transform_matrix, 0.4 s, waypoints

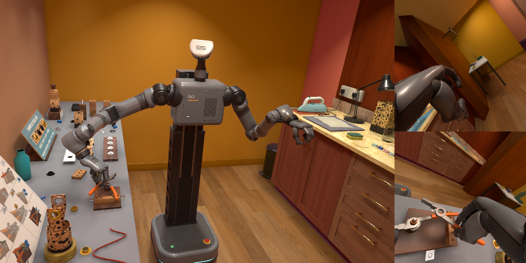R 406 -542 109, 1 4 -100, 53 85 4, 6, tips 17 35 123, 24 57 124, 6 56 124, -14 43 56. L 528 401 309, 56 10 -82, -81 -14 -57, 14, tips 17 -25 108, 26 -67 109, 6 -43 75, -13 -40 66. Base. Camera 1614 -527 809, -89 31 -34, 29 95 9
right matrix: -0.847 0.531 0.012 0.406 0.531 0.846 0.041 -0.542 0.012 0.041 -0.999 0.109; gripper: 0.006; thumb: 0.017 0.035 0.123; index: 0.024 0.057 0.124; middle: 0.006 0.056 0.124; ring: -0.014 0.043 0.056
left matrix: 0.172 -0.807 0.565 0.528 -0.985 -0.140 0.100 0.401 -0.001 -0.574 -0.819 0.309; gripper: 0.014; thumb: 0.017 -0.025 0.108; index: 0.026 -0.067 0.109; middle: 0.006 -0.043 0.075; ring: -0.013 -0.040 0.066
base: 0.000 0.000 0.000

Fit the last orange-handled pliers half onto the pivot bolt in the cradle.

right matrix: -0.958 0.288 -0.004 0.364 0.288 0.957 0.044 -0.538 0.016 0.041 -0.999 0.104; gripper: 0.000; thumb: 0.019 0.052 0.117; index: 0.023 0.047 0.121; middle: 0.006 0.049 0.120; ring: -0.013 0.043 0.056
left matrix: 0.172 -0.807 0.565 0.528 -0.985 -0.140 0.099 0.402 -0.001 -0.574 -0.819 0.309; index: 0.026 -0.068 0.110; middle: 0.006 -0.043 0.074
